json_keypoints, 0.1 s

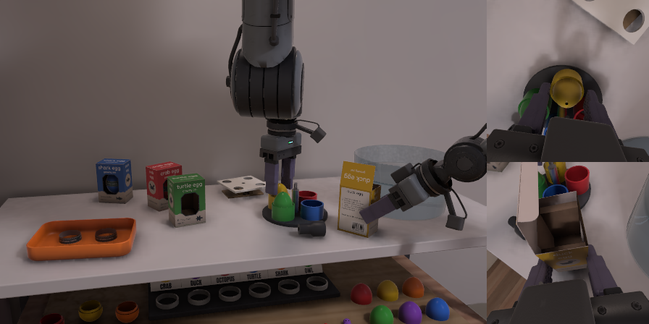R 245 -36 50, 59 49 -64, 64 -77 0, 48. L 417 111 59, 1 2 -100, 60 -80 -1, 49. Base. Camera -522 402 371, 95 -21 -25, -21 -98 0
{"right": {"points": [174.2, -94.8, 127.1, 223.0, -9.6, 50.2, 266.6, -62.0, 50.0]}, "left": {"points": [415.6, 108.5, 179.5, 437.6, 83.4, 59.2, 396.4, 138.5, 59.8]}, "base": [0.0, 0.0, 0.000]}

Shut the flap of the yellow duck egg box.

{"right": {"points": [174.1, -95.0, 127.1, 224.3, -11.5, 50.0, 265.0, -60.4, 49.9]}, "left": {"points": [413.5, 110.1, 209.5, 438.8, 76.9, 89.4, 393.4, 147.4, 89.6]}}
